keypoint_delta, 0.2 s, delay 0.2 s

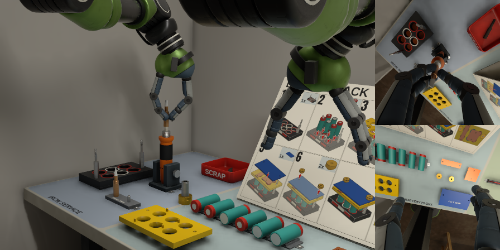R 194 176 724, 2 100 4, 87 0 -50, 126, tips 0 -75 146, 12 74 147, -12 74 147. L -41 200 1130, -12 99 -3, 99 12 -2, 0, tips 0 8 145, 12 -10 146, -12 -6 146. Base. Camera 1178, 0 20 98, 100 -1 0

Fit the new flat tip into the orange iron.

R500500500500500500500500500 L500500501510501499490499500t500507500i500492500m500492500 B500500500
